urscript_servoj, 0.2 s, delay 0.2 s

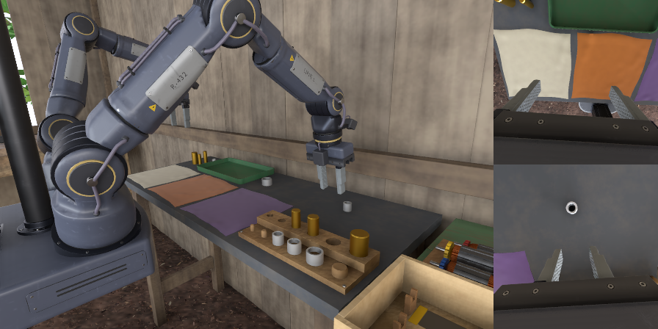R joints 10 42 0 78 -23 49 1, 588 -318 95, 17 0 -99, 0 -100 -1, 43. L joints 4 20 -3 85 -20 73 -1, 478 321 233, 0 0 -100, 0 -100 0, 110. Torso joints 502. Base. Camera -17 -752 359, 58 77 -26, 79 -62 -6
servoj([0.1780, 0.7257, -0.0034, 1.3597, -0.4013, 0.8550, 0.0247]) # right
rq_move(156) # right
servoj([0.0619, 0.3547, -0.0534, 1.4889, -0.3454, 1.2743, -0.0137]) # left
rq_move(0) # left
set_torso([0.502])
set_base([0.000, 0.000, 0.0000])

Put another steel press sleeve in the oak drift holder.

servoj([0.1715, 0.9516, 0.0096, 1.0010, -0.3796, 0.9792, -0.0170]) # right
servoj([0.0619, 0.3538, -0.0534, 1.4896, -0.3451, 1.2747, -0.0140]) # left
